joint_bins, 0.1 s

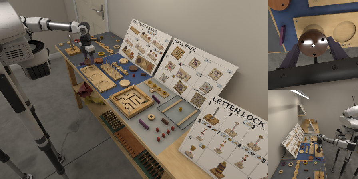R joints -91 103 84 129 76 87 133, 571 149 90, 0 0 -100, 14 -99 0, 68. Torso joints 612. Base. Camera 181 -800 696, 49 57 -66, 78 -63 4

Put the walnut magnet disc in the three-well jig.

128 126 131 129 131 127 128 134 128 128 128 128
